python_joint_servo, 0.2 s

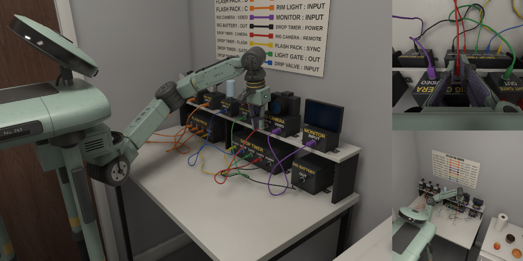R joints -21 116 71 76 -105 -109 -62, 740 -193 207, 13 0 -99, -2 100 0, 9. Torso joints 574. Base. Camera -32 -965 630, 50 78 -37, 83 -56 -6
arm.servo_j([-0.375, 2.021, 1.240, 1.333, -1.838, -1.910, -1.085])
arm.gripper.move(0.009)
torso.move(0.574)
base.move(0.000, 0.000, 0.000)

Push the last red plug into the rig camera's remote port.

arm.servo_j([-0.399, 2.023, 1.234, 1.382, -1.787, -1.861, -1.093])
arm.gripper.move(0.000)
